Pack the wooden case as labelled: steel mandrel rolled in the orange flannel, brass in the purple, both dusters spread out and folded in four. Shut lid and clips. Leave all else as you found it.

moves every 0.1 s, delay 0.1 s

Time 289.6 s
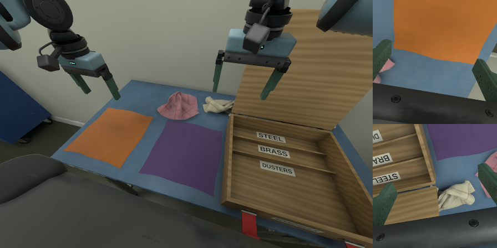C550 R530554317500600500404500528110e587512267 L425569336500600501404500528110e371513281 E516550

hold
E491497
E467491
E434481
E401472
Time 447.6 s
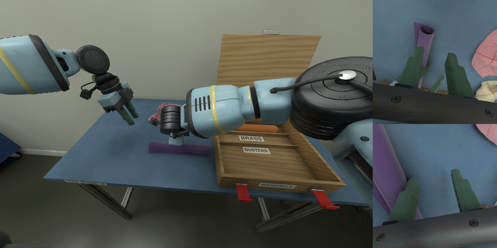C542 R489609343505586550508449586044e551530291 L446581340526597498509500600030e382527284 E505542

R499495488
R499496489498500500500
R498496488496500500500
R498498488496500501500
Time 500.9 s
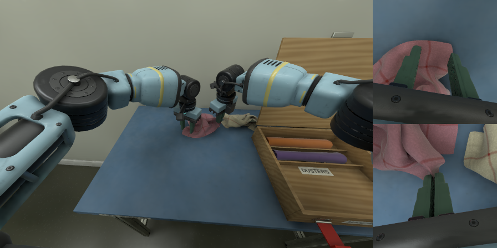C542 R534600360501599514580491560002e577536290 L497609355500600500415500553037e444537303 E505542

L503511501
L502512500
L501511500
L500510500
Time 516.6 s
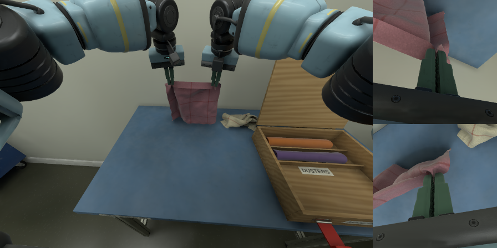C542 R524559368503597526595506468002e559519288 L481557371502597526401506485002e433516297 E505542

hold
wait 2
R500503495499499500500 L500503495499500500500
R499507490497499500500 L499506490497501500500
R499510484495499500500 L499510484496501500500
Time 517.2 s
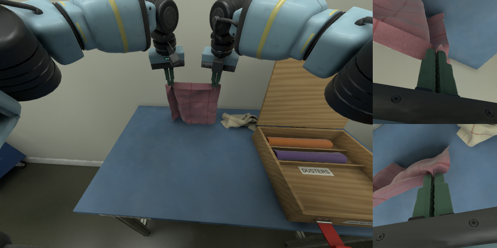C542 R524560367502597525595506469002e560519288 L481558370502597525401506485002e432516297 E505542

R498514479494499501500 L499514479494501500500
R497517476494499501500 L498517475493502501500
R498520474493498500500 L498519473493502501500e485499499
R498522472493498500500 L498521472494502501500
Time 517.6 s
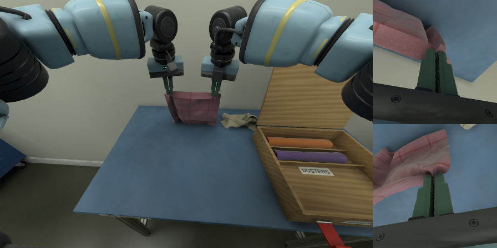C542 R523567356502599516596503471002e569520287 L480566359501599515401503487002e424516297 E505542

R498523472495498500500e518500497 L498522472495502500500
R497525472496498500500 L498525471496502500500
R497525472496498501500 L498525471496502500500
R498527471496499501500 L498526471496501500500
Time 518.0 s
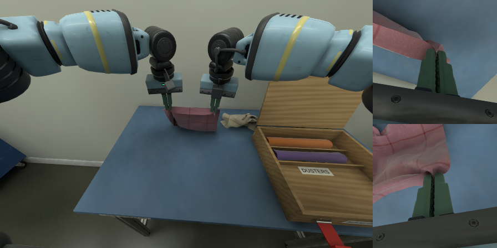C542 R522578343501600509597502474002e577521286 L479576347501600509400502490002e416518297 E505542

R498528472496499500500 L498526472496501500500e488504499
R498527472496498500500 L497526472496502501500e490503499
R498526473496498500500 L498526473496502501500
R498525474496498500500 L498525474496502500500
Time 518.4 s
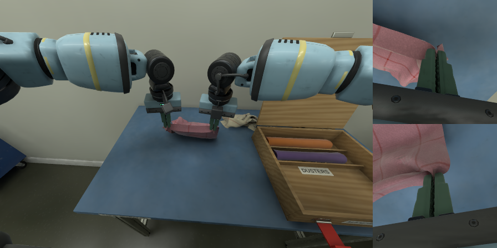C542 R521588333501600505597501476002e581524286 L478587336500600504400501492002e412520296 E505542

R498525475496498500500 L498524474496502500500
R498522476497498500500 L498522476498502500500
R498521477499497500500 L498521477499503500500
R499521478500497500500 L498521477499503500500e496504500
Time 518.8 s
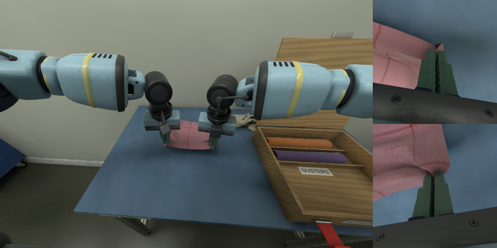C542 R520600321501600500598499480002e586528286 L477598324501600500400501496002e408524297 E505542

R498520479500497500500 L498520478500503500500e498503500
R498519480499497500500 L499518480500503500500e497503500
R499518481499497500500 L499517481500503500500
R499515483500498500500 L499515482500503500500
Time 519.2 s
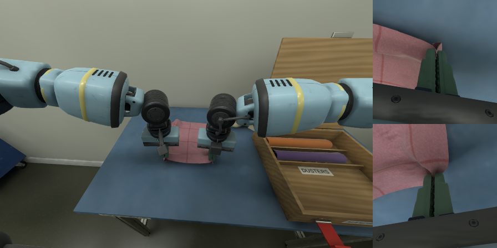C542 R519607313500600500599499483002e587530286 L476605316500600500400500500002e406525297 E505542

R499513484500497500500 L499514483500503500500
R499512484500497500500 L498512484500503500500
R499512485500497500500 L499511485499503500500
R499509487500497500500 L499509487499503500500
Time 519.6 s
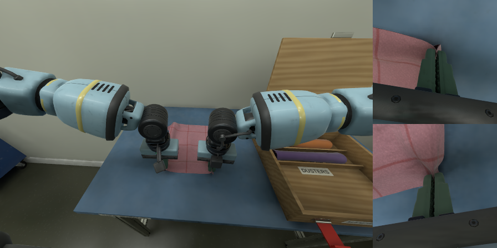C542 R519614305500600500599500488002e588533286 L476612308500600500400500505002e405528297 E505542

R499507489500497500500e499498500 L499507490500503500500
R499505492500498500500e500499500 L499505492
R499503495500498500500e500500500 L499503494500501500500
Le502498500
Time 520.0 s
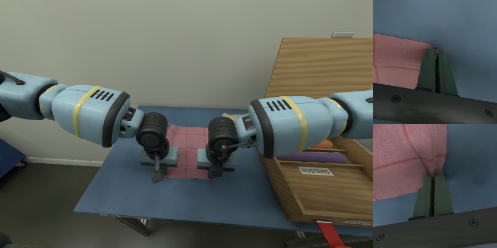C542 R519615301500600500600500491002e588532286 L475614304500600500400500508002e405528297 E505542

R500500499
hold
hold
hold
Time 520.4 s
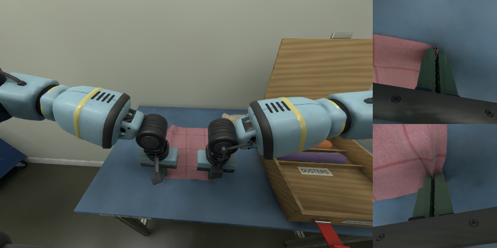C542 R518616301500600500600500492002e587532286 L475615304500600500400500508002e405528297 E505542

R500502500 L500502500
R500504500 L500504500
R500505500 L500505500
R500507500500500500510 L500504500500500500510
R502507500500500500508 L498503500500500500508
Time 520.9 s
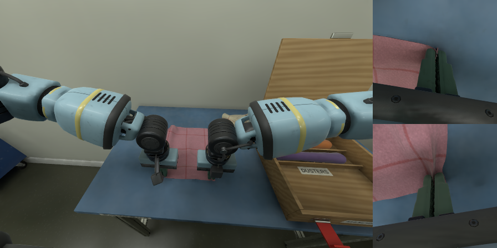C542 R518617301500600500600500492002e587533286 L475616305500600500400500508003e406529298 E505542

R504507500500500500517 L496502501500500500511
R506507500 L494502501
R507507499499500499513 L494502501500500501515
R508507499499500499500 L494502501
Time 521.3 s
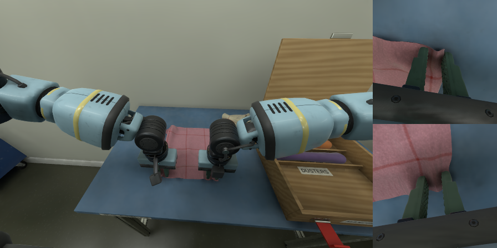C542 R519617301499600501600501492019e589533286 L474616305501600500400501508020e404529297 E505542

R507507499500500500510 L494502501499500500510
R509507499500500499500 L493502501
R507507499499500499503 L493502501500500500500
R506507500
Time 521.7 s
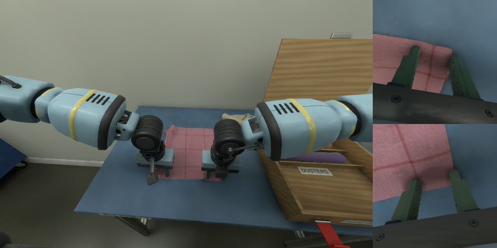C542 R522617301499600501600501492039e591533285 L472616305500600500400500508040e402529297 E505542

R505507500 L498502500
hold
hold
hold
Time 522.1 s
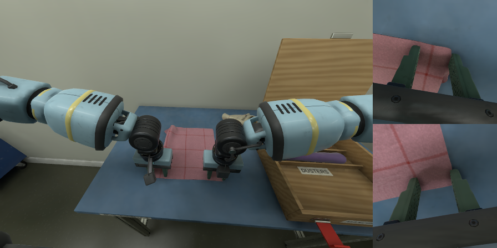C542 R523617301499600500600501492041e592533284 L471616305500600500400500508040e401529296 E505542

R503502499 L499498500
R503496500 L499492500
R502486501 L500483501
R501477502 L499476502e497486494
R503474504 L497474506e496486493
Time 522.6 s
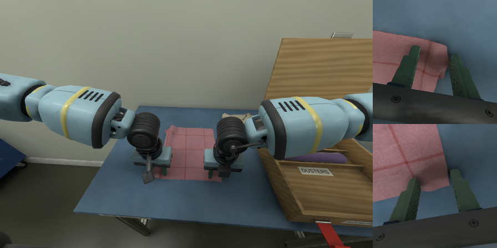C542 R524614301500600500600500492042e593531283 L470612305500600500400500508041e400527295 E505542

R504476507 L496476509e494488493
R505482508 L497482509
R504488506 L498488506
R502494503 L499495503
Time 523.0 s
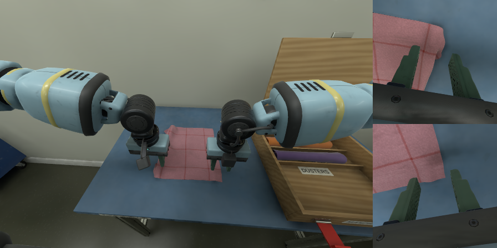C542 R525604303500600500600500492042e595527281 L469602308500600500400500508041e398522292 E505542

hold
L499500501
hold
R500501500500500500503 L500500500500501500500
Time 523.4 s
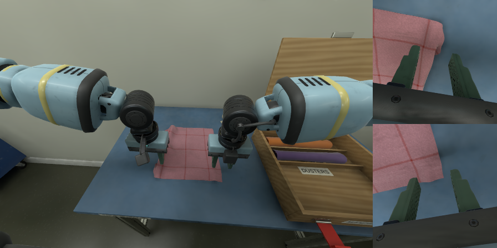C542 R526602304500600500600500492042e595526281 L469601309500600500400500508041e398522292 E505542

R500501502500497500500 L500500501500503500500
R500500505500494500506 L499500504500505500500
R500500507500490500500 L497499507500509500500
R500500509500487500505 L497499508500512500500
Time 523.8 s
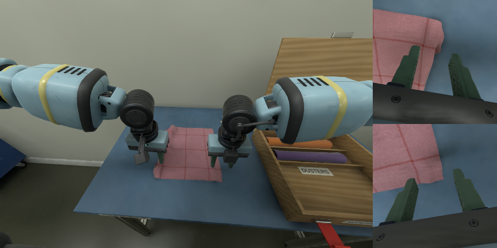C542 R526602305500600500600500496049e595526281 L468600309500600500401500512041e397522292 E505542

R500501510500485500500 L497498510500514500500
R500501511500483500505 L497498511500515500500
R500501511500482500500 L496498511500516500500
R500501512500483500506 L496498511500516500500e499502500
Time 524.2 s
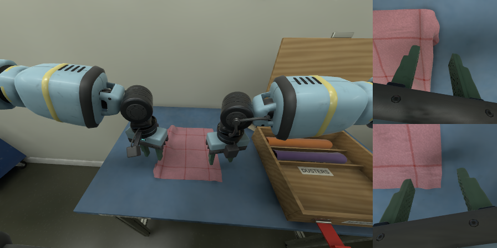C542 R526603310500600500598500522059e594529282 L467599314500600500406500535041e396524292 E505542

R500501511500483500500 L497498512500516500500
R500501511500482500505e496500502 L497498512500516500500
R500501511500482500500e496500502 L497498511500516500500
R499501511500483500505 L497498511500516500500
